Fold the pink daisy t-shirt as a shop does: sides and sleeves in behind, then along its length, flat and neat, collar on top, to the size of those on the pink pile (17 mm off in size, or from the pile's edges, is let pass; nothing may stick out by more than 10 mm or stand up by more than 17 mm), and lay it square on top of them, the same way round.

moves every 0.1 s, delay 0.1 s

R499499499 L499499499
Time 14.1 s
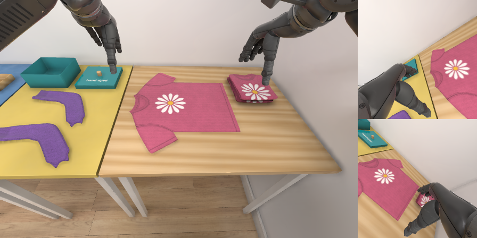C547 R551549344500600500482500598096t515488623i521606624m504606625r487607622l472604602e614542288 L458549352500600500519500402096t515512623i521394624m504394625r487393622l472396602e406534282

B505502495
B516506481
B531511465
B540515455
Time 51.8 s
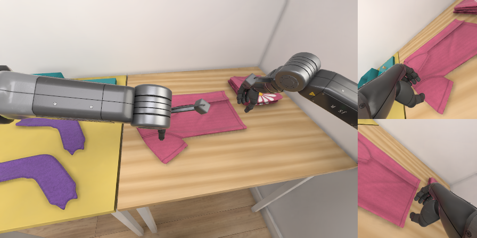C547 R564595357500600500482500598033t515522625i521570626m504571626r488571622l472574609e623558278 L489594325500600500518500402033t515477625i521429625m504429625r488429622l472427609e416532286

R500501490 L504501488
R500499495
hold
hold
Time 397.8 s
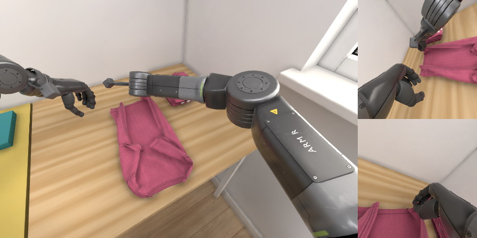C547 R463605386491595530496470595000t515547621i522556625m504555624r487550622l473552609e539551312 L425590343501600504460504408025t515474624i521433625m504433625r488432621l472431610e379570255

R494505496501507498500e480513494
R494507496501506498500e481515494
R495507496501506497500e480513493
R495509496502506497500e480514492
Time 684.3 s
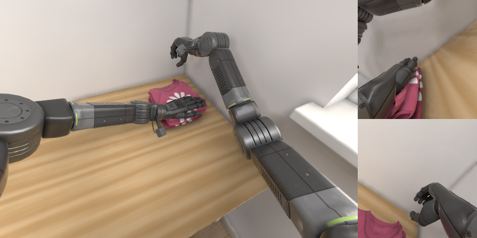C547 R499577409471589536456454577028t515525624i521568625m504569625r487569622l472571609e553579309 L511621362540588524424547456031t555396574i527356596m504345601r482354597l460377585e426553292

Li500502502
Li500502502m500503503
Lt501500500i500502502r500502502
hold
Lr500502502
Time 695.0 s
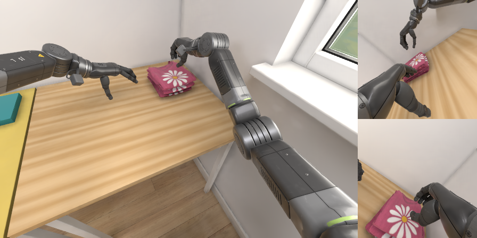C547 R499577409471589536456454577028t515525624i521568625m504569625r487569622l472571609e552579311 L446592378525595519424531444096t515512623i521394624m504394625r488393621l472397603e406536284

hold
hold
hold
hold
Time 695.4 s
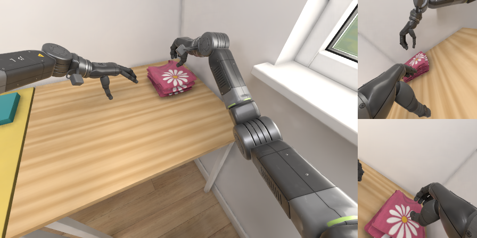C547 R499577408471589536456454577028t515525624i521568625m504569625r487569622l472571609e553579308 L447592377525595519424531444096t515512623i521394624m504394625r488393621l472397603e406536281

hold
hold
hold
hold
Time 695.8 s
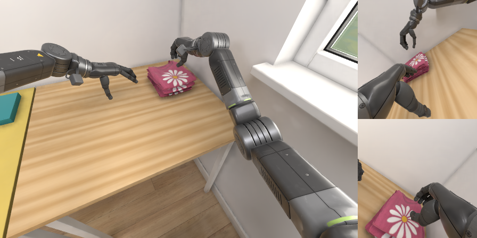C547 R499577408471589536456454577028t515525624i521568625m504569625r487569622l472571609e553579309 L447592377525595519424531444096t515512623i521394624m504394625r488393621l472397603e405536282

hold
hold
hold
hold
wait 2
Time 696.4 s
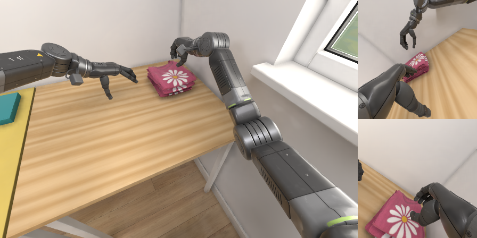C547 R499577408471589536456454577028t515525624i521568625m504569625r487569622l472571609e553579309 L447592377525595519424531444096t515512623i521394624m504394625r488393621l472397603e405536281

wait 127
R498492497501500501500t500497500i500504500m500503500r500503500l500504500 L503498498
R495484494502499501500 L505497498500499500500
R492476492504499501500t500494500i500506500m500506500r500506500l500506500 L508496497
R492474491504499501500t500497500i500502500m500503500r500502500l500502500e502493502 L508496497500498500500
R491472490504498502500t500494500i500506500m500506500r500506500l500506500e509490504 L509496497500498500500
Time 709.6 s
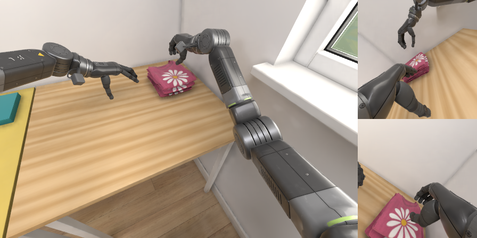C547 R498573407470588537456453576034t515523624i521572625m504571625r487572622l472574609e553579309 L448592377525595519424531443096t515512623i521394624m504394625r488393621l472397603e405534281

R491470489504498502500t500497500i500502500m500502500r500502500l500502500e510489504 L510496497500498500500
R490468488505498503500t500493500i500507500m500506500r500507500l501506500e507489504 L511495497500498500500
R489467487505498503500t500498500i500502500m500502500r500502500l500502500e507487503 L511495497500498500500
R489464486505498503500t500493500i500506500m500507500r500507500l500506500e505487503 L511495497500498500500
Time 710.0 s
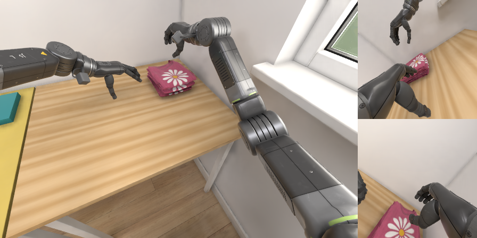C547 R493561403467584542456447572046t515516624i521578625m504577625r487578622l472580609e556575310 L452590376524595520426531441096t515512623i521394624m504394625r488393621l472397603e406532281

R489463484505498502500t500498500i500501500m500502500r500502500l500502500 L512495497500498500500
R488461483506498503500t500493500i500506500m500507500r500507500l500506500 L513495497500498500500
R488459482506498503500t500498500i500502500m500501500r500501500l500501500 L513494497500497500500
R488458481506498504500t500493500i500507500m500506500r500506500l500505499 L514494496500497500500
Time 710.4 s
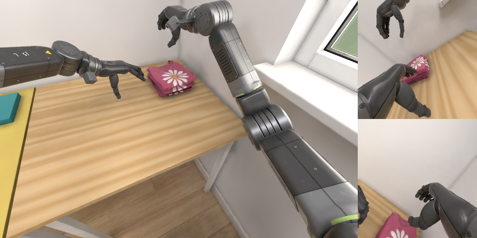C547 R489547398463580547456440567056t515511624i521582625m504583625r487583622l472586609e557571311 L456589375524595520427531439096t515512623i521394624m504394625r488393621l472397603e407529281

R488456480507498504500t500498500i500502500m500501500r500501500l500501500e503482504 L514493497501497500500
R488456479507497504500t500494500i500506500m500507500r500507500l500506498e505480504 L514494497500497500500
R489455479507497504500t500498500i500502500m500502500r500502500l501501500 L514494497500497500500
R488455478506497504500t500493500i500507500m500507500r500507500l500506498 L515494497500497500500
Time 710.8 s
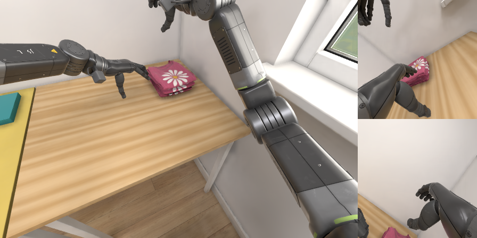C547 R484531391457573553457432560067t515506624i521588625m504588626r487588622l472590609e557565313 L461587375523595521430531436096t515512623i521394624m504394625r488393621l472397603e408525280

R488454478506498504500t500498500i500502500m500502500r500502500l500502499e496481502 L515494496500497500500
R488454477506498505500t500493500i500506500m500507500r500507499l500505498e497478502 L515493497500497500500
R488453476507498505500t500497500i500502500m500502500r500502499l500502499e503474502 L516494496500498500500
R489454475507497505500t500493500i500507500m500507500r500507500l500506497e502476501 L516494497500498500500
